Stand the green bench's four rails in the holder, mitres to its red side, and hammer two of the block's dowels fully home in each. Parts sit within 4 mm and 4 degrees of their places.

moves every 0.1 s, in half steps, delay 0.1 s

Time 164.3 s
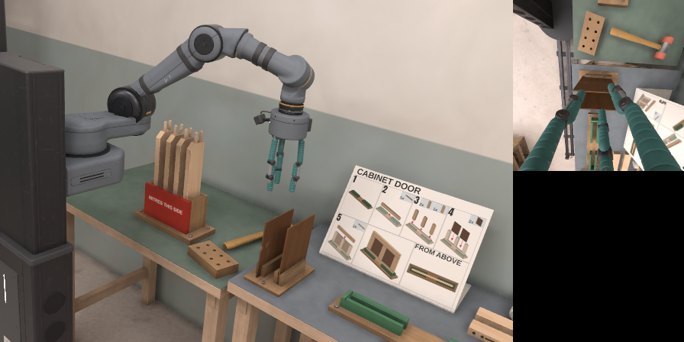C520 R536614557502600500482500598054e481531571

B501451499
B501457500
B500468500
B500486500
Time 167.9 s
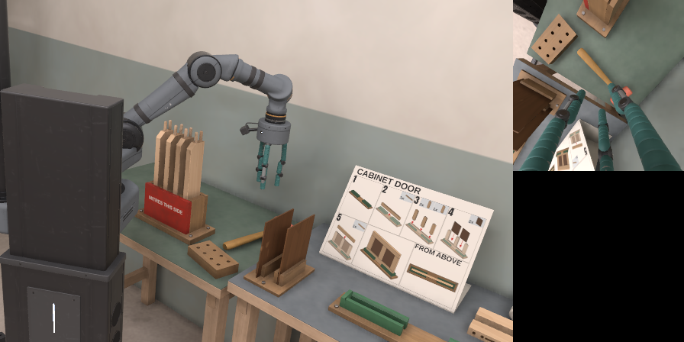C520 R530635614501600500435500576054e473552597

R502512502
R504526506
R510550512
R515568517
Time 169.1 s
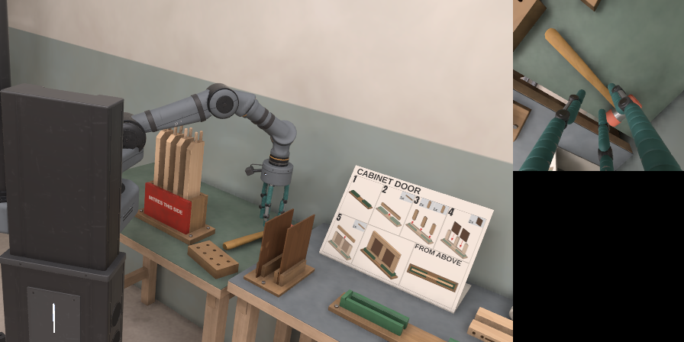C520 R537673623499600500435500576054e488575605

R504514504
hold
R500500500
hold
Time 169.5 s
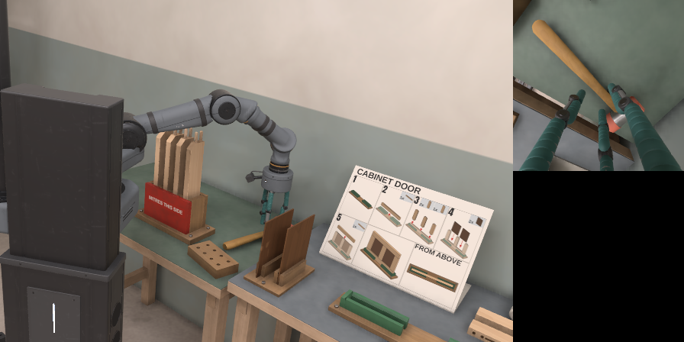C520 R538678624500600500435500576054e489578606

hold
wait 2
R500502500
R500506502
R502508502
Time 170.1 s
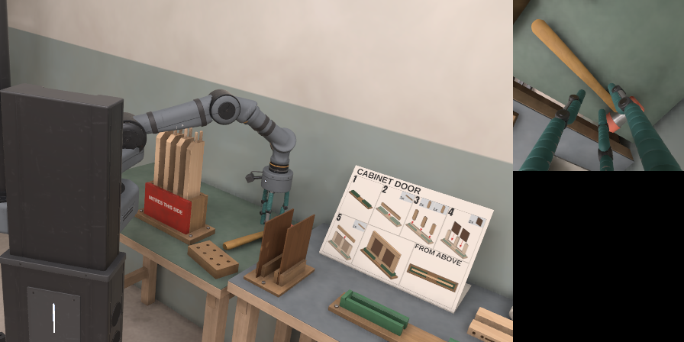C520 R539678624500600500435500576054e489578606

R502510502
R502512500
R502510500
R502510500
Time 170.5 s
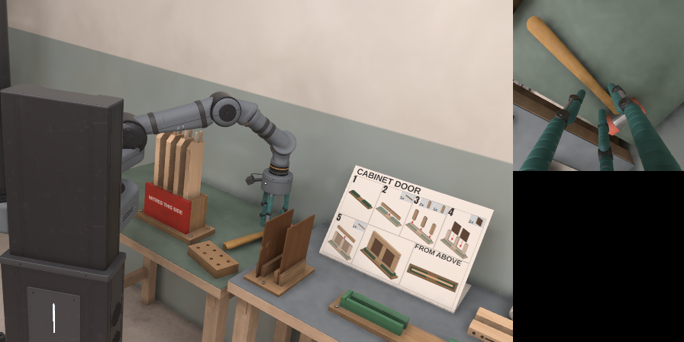C520 R539680625500600500435500576054e489580607

R500510500
R500510500
R500510500
R500510500e500516502
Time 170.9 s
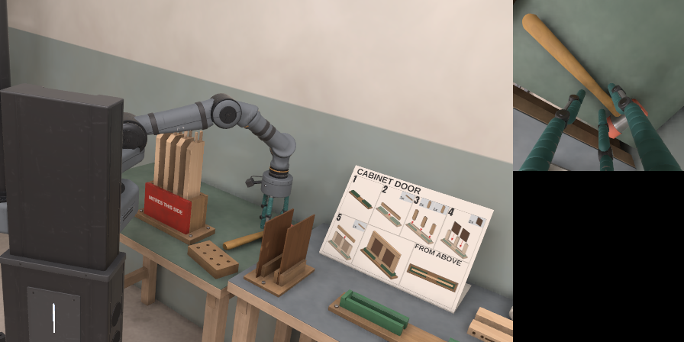C520 R539682625500600500435500576054e490581607

R500510500
R500510500
R500510500
R500510500
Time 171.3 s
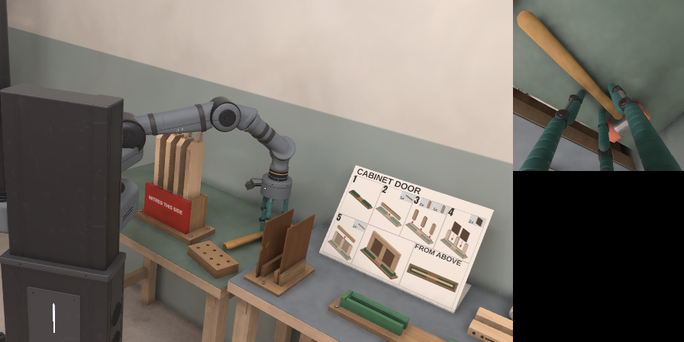C520 R539685625500600500435500576054e490584607

R500510500
R500508500
R500508500500500500460
R498506500500500500460
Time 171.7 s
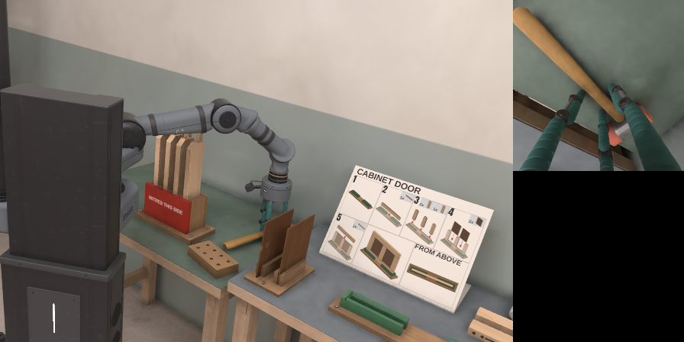C520 R539687625500600500435500576054e490585607

R498502500500500500460
R498500500500500500460
R500500500500500500460
hold
